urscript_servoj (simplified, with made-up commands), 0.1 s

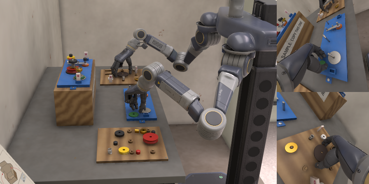R joints 66 49 -51 93 59 -87 -23, 506 -349 16, 0 0 -100, 91 42 0, 77, tips 15 1 125, 23 92 126, 6 92 126, -10 40 66, -21 39 60. L joints 51 60 -72 105 72 -76 -13, 462 115 25, 0 0 -100, -53 85 0, 22, tips 15 -28 124, 24 -65 125, 6 -65 125, -10 -40 66, -21 -39 60. Torso joints 492. Base. Camera 587 1461 693, -9 -91 -40, -100 9 2
right: servoj([1.1472, 0.8618, -0.8843, 1.6220, 1.0236, -1.5127, -0.3947])
right: rq_move(51)
right: set_thumb([0.015, 0.001, 0.125])
right: set_index([0.023, 0.092, 0.126])
right: set_middle([0.006, 0.092, 0.126])
right: set_ring([-0.010, 0.040, 0.066])
right: set_little([-0.021, 0.039, 0.060])
left: servoj([0.8908, 1.0557, -1.2616, 1.8366, 1.2573, -1.3315, -0.2261])
left: rq_move(196)
left: set_thumb([0.015, -0.028, 0.124])
left: set_index([0.024, -0.065, 0.125])
left: set_middle([0.006, -0.065, 0.125])
left: set_ring([-0.010, -0.040, 0.066])
left: set_little([-0.021, -0.039, 0.060])
set_torso([0.492])
set_base([0.000, 0.000, 0.0000])

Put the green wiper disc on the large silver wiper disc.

right: set_thumb([0.015, 0.000, 0.125])
right: set_index([0.023, 0.093, 0.126])
right: set_ring([-0.010, 0.040, 0.067])
left: servoj([0.8968, 1.0431, -1.2724, 1.8411, 1.2512, -1.3271, -0.2346])
left: set_middle([0.006, -0.066, 0.125])
left: set_little([-0.021, -0.040, 0.060])
set_base([0.000, 0.000, 0.0001])
